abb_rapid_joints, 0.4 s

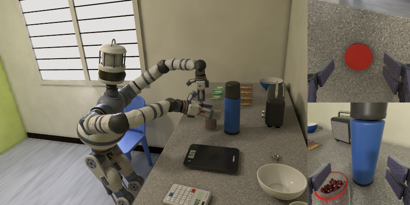R joints 131 31 78 95 43 35 69, 632 -18 128, 84 46 -29, 49 -87 1, 100. L joints 147 26 54 60 -53 -92 34, 519 238 58, 0 0 -100, -17 98 0, 90. Torso joints 392. Camera 786 -1147 655, -36 85 -38, 93 35 -10
T_ROB_R: MoveAbsJ [130.6,31.2,77.6,94.9,43.1,34.9,69.2], vmax, fine, tool0;
T_ROB_R: g_MoveTo 100.1;
T_ROB_L: MoveAbsJ [146.7,26.0,53.7,59.9,-53.2,-92.4,34.1], vmax, fine, tool0;
T_ROB_L: g_MoveTo 90.1;
Set_torso [391.9];

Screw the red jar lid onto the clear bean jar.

T_ROB_R: MoveAbsJ [123.3,33.6,81.2,116.4,21.4,55.8,88.0], vmax, fine, tool0;
